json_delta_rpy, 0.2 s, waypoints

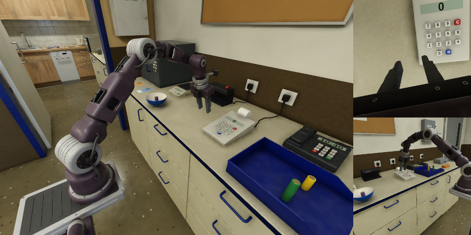R 671 112 135, 30 6 -95, 11 -99 -2, 44. Camera 160 -386 509, 48 71 -53, 83 -56 0

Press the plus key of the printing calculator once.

{"arm": {"position": {"x": 15.0, "y": -57.8, "z": -0.4}, "rotation": {"roll": -1.3, "pitch": 2.9, "yaw": -4.4}}}
